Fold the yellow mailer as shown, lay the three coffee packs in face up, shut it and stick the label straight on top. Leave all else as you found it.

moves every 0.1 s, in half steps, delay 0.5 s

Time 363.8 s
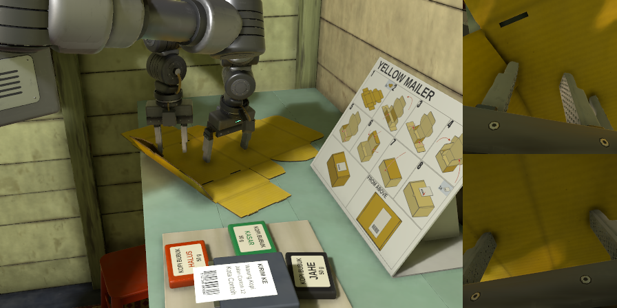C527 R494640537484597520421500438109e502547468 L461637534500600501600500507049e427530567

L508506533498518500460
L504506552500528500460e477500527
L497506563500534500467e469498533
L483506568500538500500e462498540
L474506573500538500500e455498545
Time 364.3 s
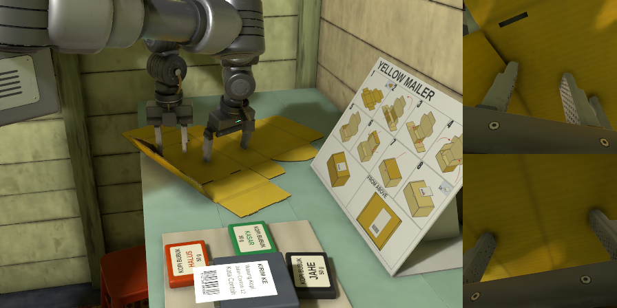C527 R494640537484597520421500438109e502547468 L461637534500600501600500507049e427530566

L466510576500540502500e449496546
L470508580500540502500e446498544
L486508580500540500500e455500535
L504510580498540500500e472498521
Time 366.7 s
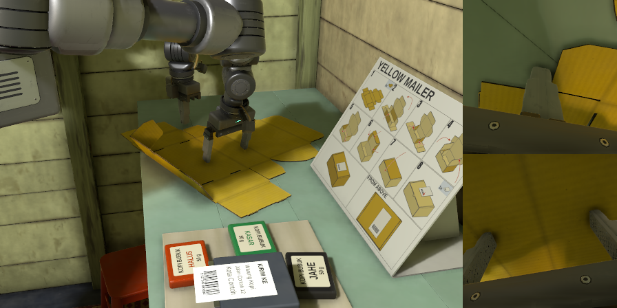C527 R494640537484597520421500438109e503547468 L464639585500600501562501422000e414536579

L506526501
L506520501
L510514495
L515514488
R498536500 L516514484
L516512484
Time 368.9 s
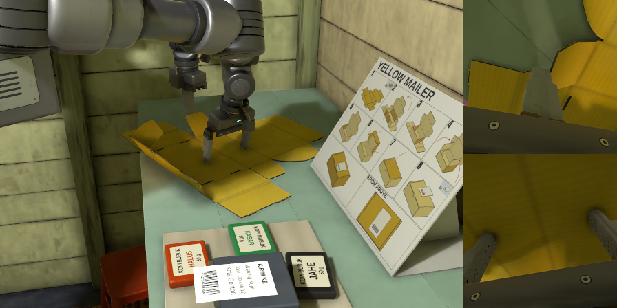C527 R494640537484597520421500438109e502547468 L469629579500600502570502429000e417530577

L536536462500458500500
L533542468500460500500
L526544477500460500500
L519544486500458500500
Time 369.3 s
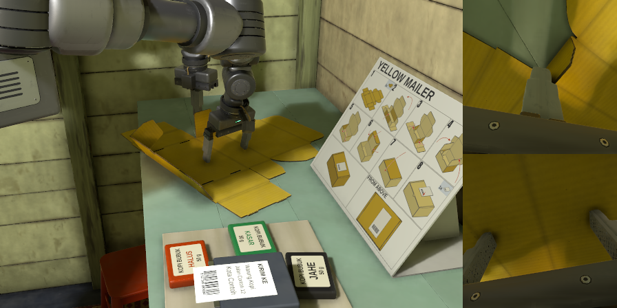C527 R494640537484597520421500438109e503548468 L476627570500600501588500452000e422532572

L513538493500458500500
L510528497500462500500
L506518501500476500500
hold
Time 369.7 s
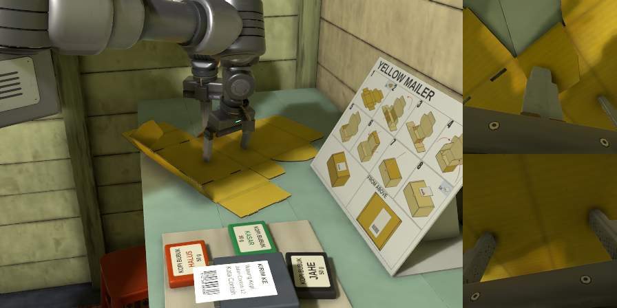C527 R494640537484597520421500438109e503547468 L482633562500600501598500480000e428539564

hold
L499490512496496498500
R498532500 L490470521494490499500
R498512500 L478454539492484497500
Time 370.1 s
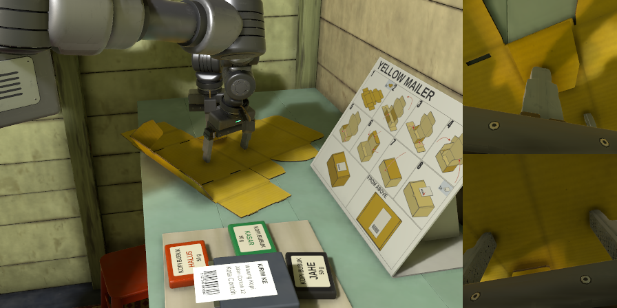C527 R494640537484597520421500438109e503547468 L485639559500600501600500509000e431545559

R495490494500500498460 L467446550490480497540e445456572
R487462471498500498460 L461438552489476495540e438450575
R478438446496500496460 L466434536489474495540e440446561
R470436423493500495460 L489454489487474495540e469466531
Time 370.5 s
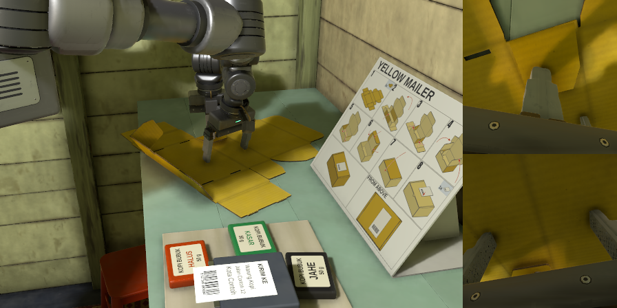C527 R494640537484597520421500438109e503548468 L485638559500600500599500514000e430545560

R466444411491500493460 L518484444487474495540e496496502
R468450407489500493460 L538518420487474495540e514524484
R470452409489500493460 L542540419487474495540e522538476
R466456407489500493460 L537560428487476495536
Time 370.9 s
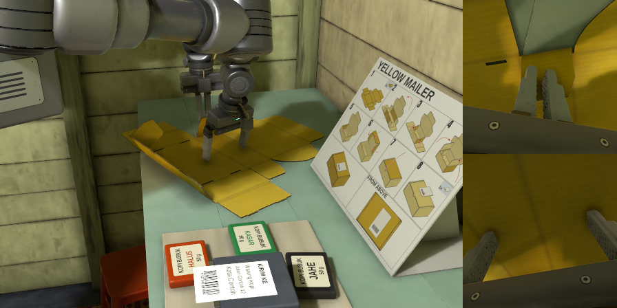C527 R493637535485597519421500438097e506545465 L479627568503600494596498528016e419537574

R462462406489500493500e518456476 L532566442489478495500
R457478400489500493500e512448483 L524564457491482495500
R459492396489500493500e507458491 L519548470494486497500
R457500396489498493500e500462500 L511528487e501514492
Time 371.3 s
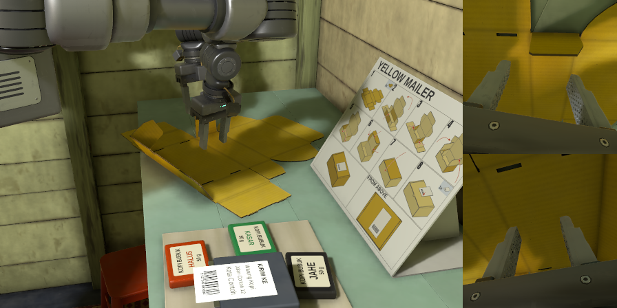C527 R487625518490598514421501439039e515536455 L480621561509599487589498546074e417535577

R457510400489500493500e493472511 Le500508498
R468536423491500495500e494504515 L500502500500500498500
R478564448492500497500e495544511
R491572475e496556504
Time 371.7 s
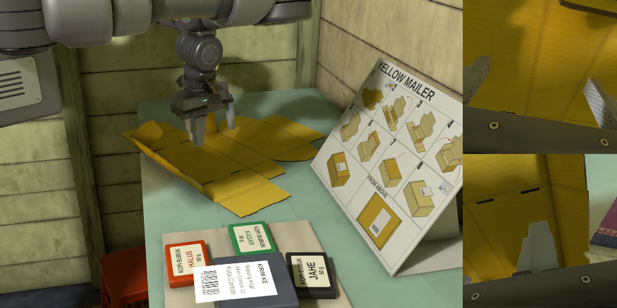C527 R479617499495600508421501439000e519528450 L487634548514597481581500559110e421546571

R501562492e496546500
R504538500e500522498
R500514500
hold
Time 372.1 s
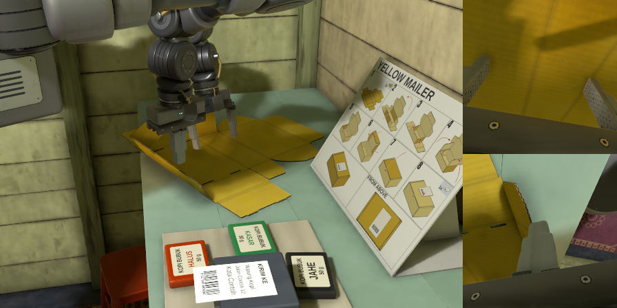C527 R471619480500600502421501438000e518525451 L488637546516597480579500562110e421549569

hold
hold
hold
L500502498
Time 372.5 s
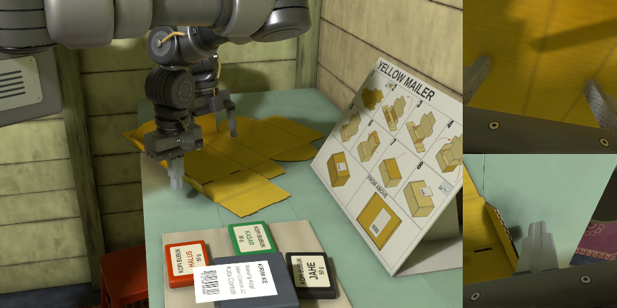C527 R470631477500600500421500438000e518535451 L488637546516597480579500562110e421549570

L498498496
hold
hold
hold
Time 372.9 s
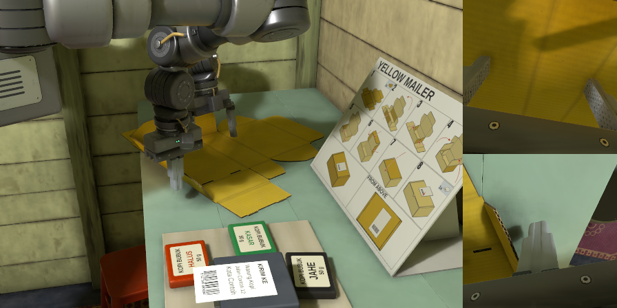C527 R470631477500600500421500438000e518535452 L488637546516597480579500562110e421549570

R502512502 L500518500
R502522504 L500530500500500502500
R502534504 L500534498
R505536506 L502528500
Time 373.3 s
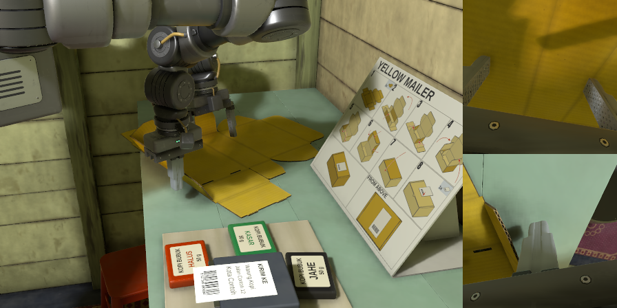C527 R470631477500600500421500438000e518535452 L488636545516597480579500562110e420549570

R513526509 L500526500
R524510514 L498534500
R534504517 L498536500
R540504520
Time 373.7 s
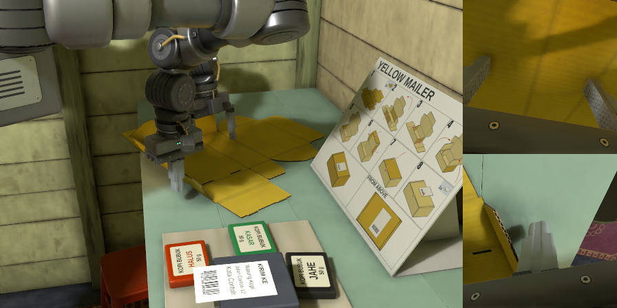C527 R470632477500600500421500438000e517536451 L488639546516597480579500562110e421551569

R549504523
R555504522
R557504526
R550504535e504484498 L498536500500502500500
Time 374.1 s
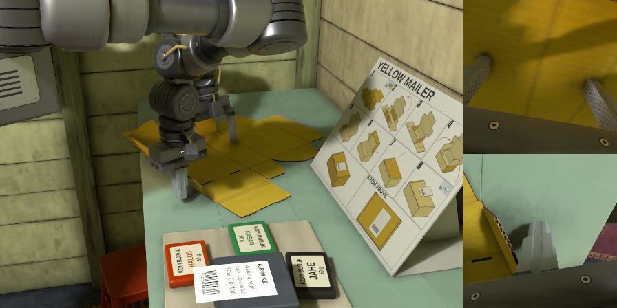C527 R472637478500600500421500438000e518540450 L488640546516597480579500562109e422552567

R541504548e496482515
R532504557
R517504567
R503504570
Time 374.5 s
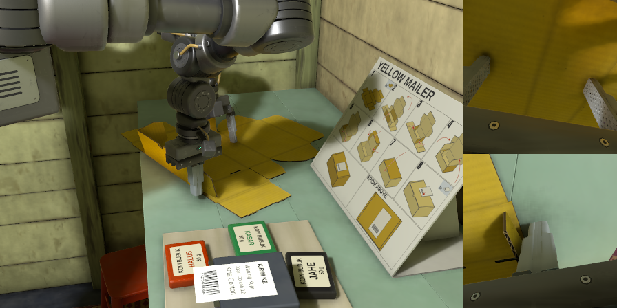C527 R481637482500600500421500438000e520538446 L488640545516597480579500562109e422552567

R487504564
R477506553500498500500
R468506544500484500500
R464506536500468500500
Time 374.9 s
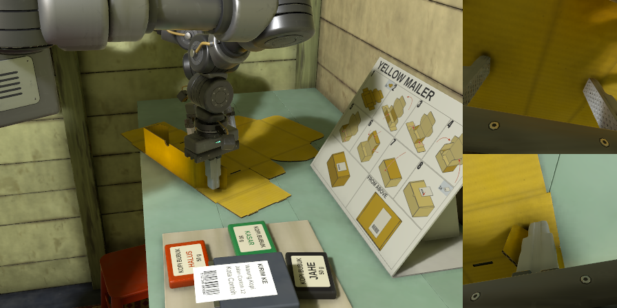C527 R489637490500600500421500438000e519536448 L488640546516597480579500562109e422552567

R461504526500460500500
R462504518500460502500e479486528
R471506509500460502500e484484522
R479506506500458500500
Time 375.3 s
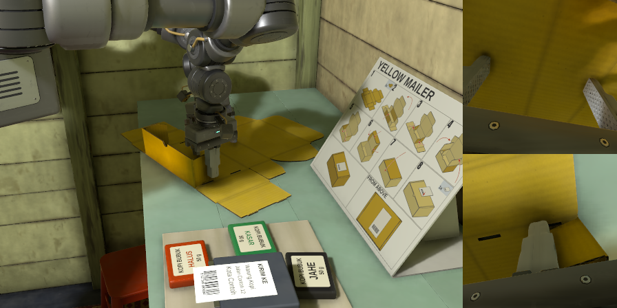C527 R487637502500600500422500438000e513537458 L488640546516597480579500562109e422552567

R488506503500458500500
R494504503498462502500
R500504502498476502500
hold
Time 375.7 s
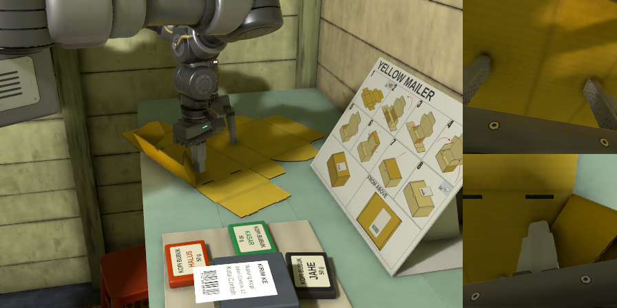C527 R479637507501600500439500420000e508536465 L488640546516597480579500562109e422552567

hold
R504506502500500500500
hold
R512506503500496500500
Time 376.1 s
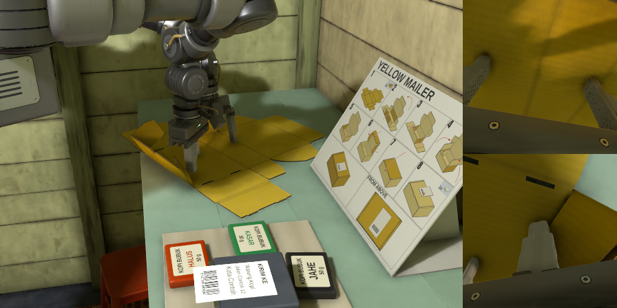C527 R475637508500600500465500406000e506535468 L488640546516597480579500562109e422552567

R526508501498488502500
R546508493498478502500
R560506482500470500500
R569506471500464500500
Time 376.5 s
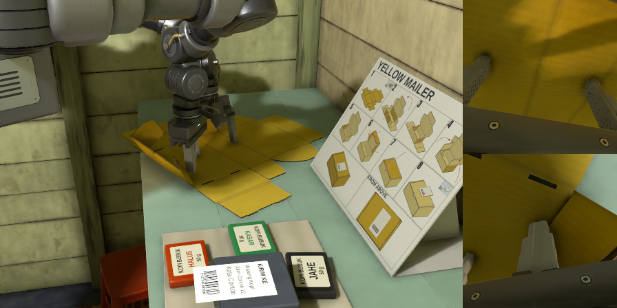C527 R475637508500600500469500405000e506534468 L488640546516597480579500562109e422552567

R572506462500460500500
R574508462498460500500e538492446
R576508474500460500500
R577510490500460502500
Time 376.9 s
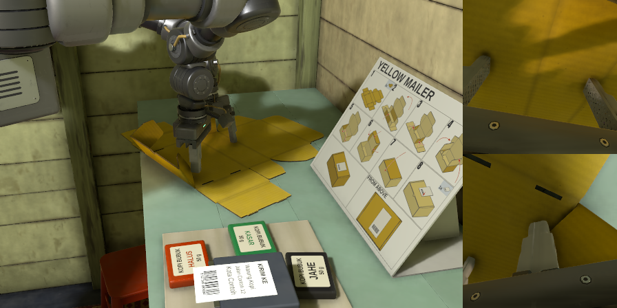C527 R479637507500600500477500403000e508534466 L488640546516597480579500562109e422552567

R579508510500460500500
R581510522498460500500
R581510526498460500500e496506504
R579510526500462500500e496508504
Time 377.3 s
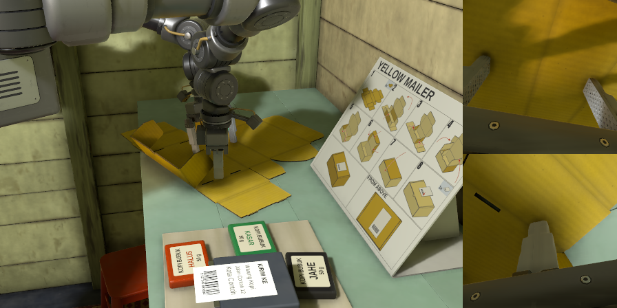C527 R493637499500600500504500400000e515531457 L488640546516597480579500562109e422552567

R577510524500462500500e495516507
R567510523500466500500e491512511
R550508519500476500500e493512509
R532508513500484500500e495506507
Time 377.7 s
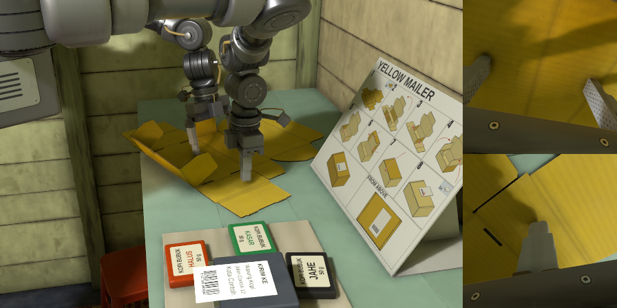C527 R509638499500600500532500405000e517530453 L488640545516597480579500562109e422552568

R517506506e500506500
Re502500500
hold
hold
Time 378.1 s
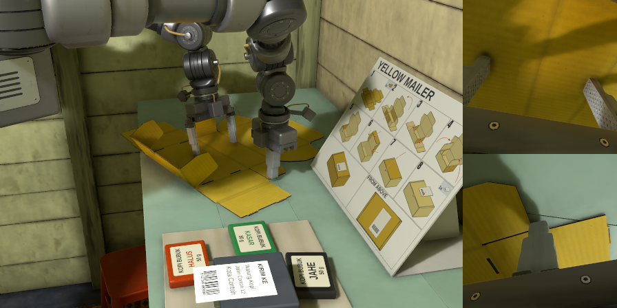C527 R523639503500600500556500417000e516534455 L488640545516597480579500562109e422552567

R502518504
R500526502
R500528502
R501520506
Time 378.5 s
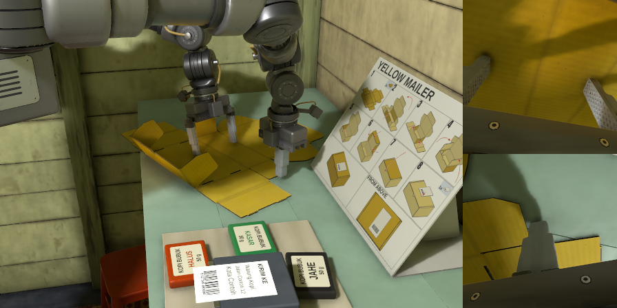C527 R527639505500600500561500421000e515536456 L488640546516597480579500562109e422552567

R497514512
R492514519
R488512521
R490510521
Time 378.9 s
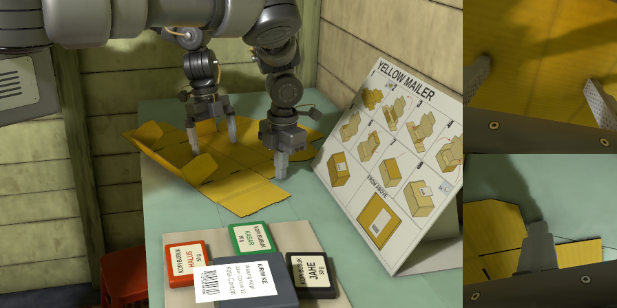C527 R527641504500600500561500421000e515537456 L488640546516597480579500562109e422552567

R496504515
R496496515
R496486515
R494480515
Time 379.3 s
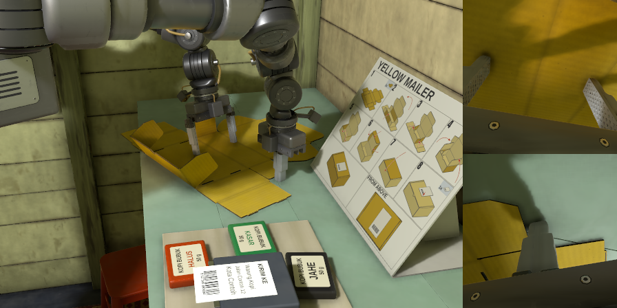C527 R527642505500600499561499421000e514538457 L488640545516597480579500562109e422552567

R492480517
R492480517
R488478521
R483474526502502502500
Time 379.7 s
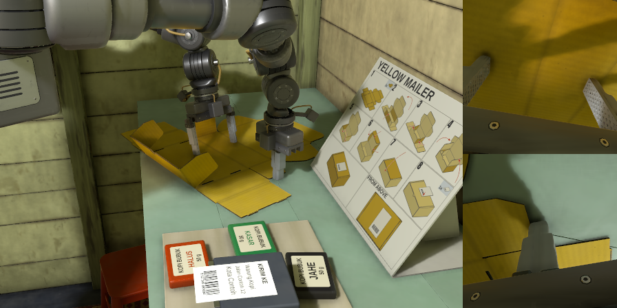C527 R526641506501600499561499421000e513538458 L488641545516597480579500562109e422552567

R479472532502516502500
R476476537502530504500
R470482543502538504500
R469492548502542504500
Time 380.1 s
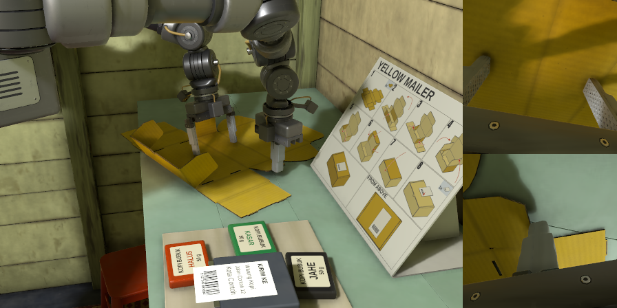C527 R525636507501600499561499421000e514534458 L488640545516597480579500562109e422552567

R465506552500542502500
R469510550500542500500
R467518550500542500500 L498536500
R471526547500542502500
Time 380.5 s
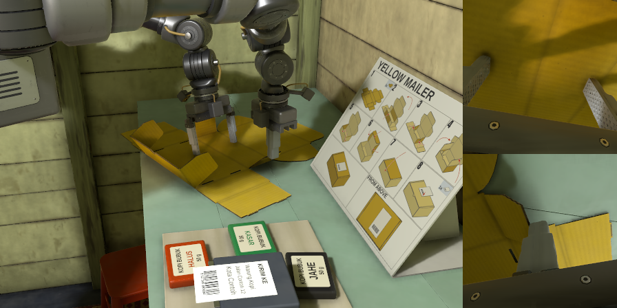C527 R522629510501600499552499415000e513530459 L488640545516597480579500562109e422552567

R473536545500542502500
R476542539500542500500
R483544530500540500500
R490542521500540500500
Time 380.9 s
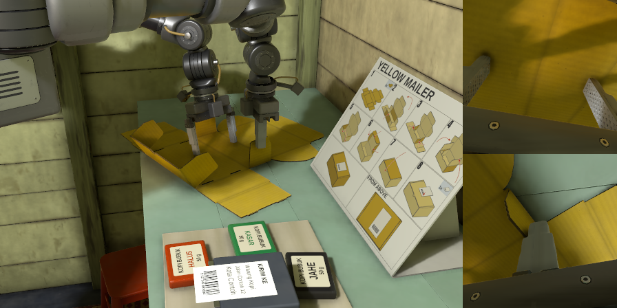C527 R515627519500600500526500403000e508532466 L488640546516597480579500562109e422552567

R496538515500540500500
R499530510500538500500
R503518506500524500500
R504512504500510500500
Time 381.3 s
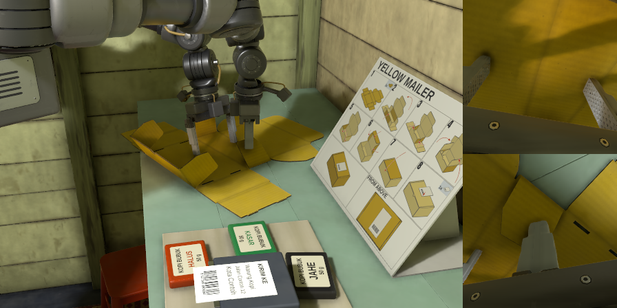C527 R508632528500600500495500400000e499539474 L488640546516597480579500562109e422552567

R504508504
hold
R506506503
R508494499500506500500
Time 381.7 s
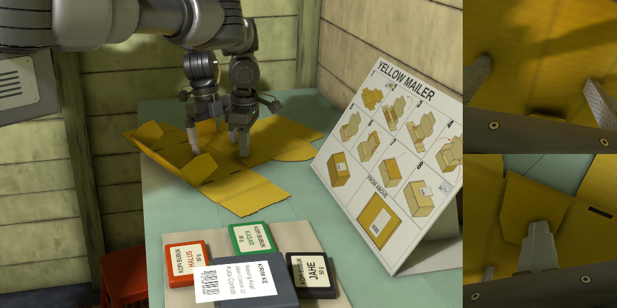C527 R506639530500600500467500406000e493546477 L488640546516597480579500562109e422552567

R513480495500516500500 L498530500
R521468486500526500500 L498508500
R526464477498532502500e541464471 L495482494500502500460
R531464469500536502500e548458463 L475454476505502493460e462486542
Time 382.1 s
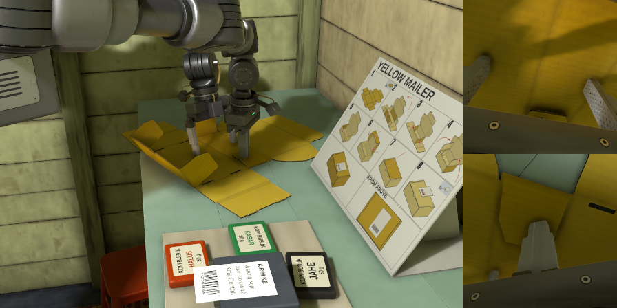C527 R506639530500600500463500407000e493546477 L488640546516597480579500562109e422552567

R532470458500538500540e548466457 L451434459512502483460e442486560
R533488452500538500540 L440438442516500478460e443492552
R536506458500534500540 L442448432516500478460
R535522470500528500540 L446458425516500480500
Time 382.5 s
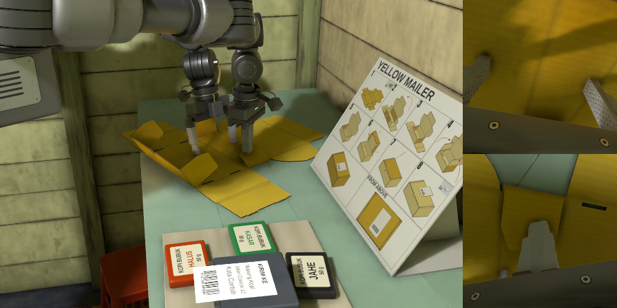C527 R509634528500600500451500413000e498543474 L488640545515597480579500562110e421552568

R530526483500522500540 L449462421516500480500
R515520492500514500540 L447464417516502480500e542458479
R504508500500504500540 L445470417514502480500e572424454
R498502500500500500528 L443484416514500482500e600412419
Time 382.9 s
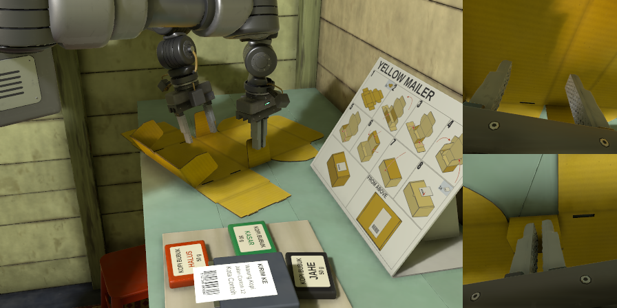C527 R516629520500600500429500429015e507538465 L478628536527596488578486561057e412550577

L445500417514500484500e619414375
L457508432513500487500e611426353
L469510453511500489500e588450362
L481506474e547474411
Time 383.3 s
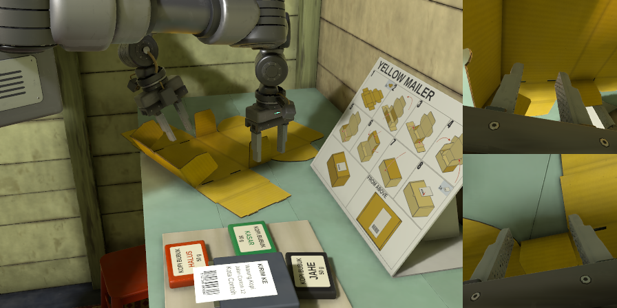C527 R521632517500600500420500439072e510541462 L467619520541591499575467558038e414547577

Le514486464
hold
hold
hold
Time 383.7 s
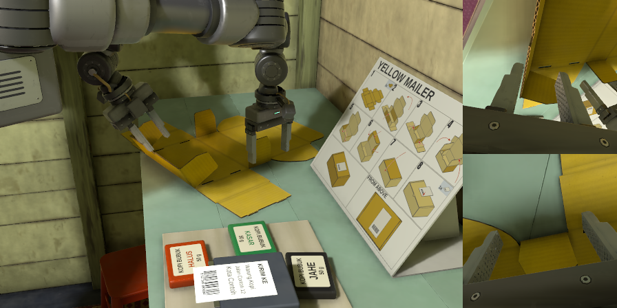C527 R521632517500600500421500439093e510541462 L457618505551586507570454554038e435531555

hold
hold
L500504500
hold
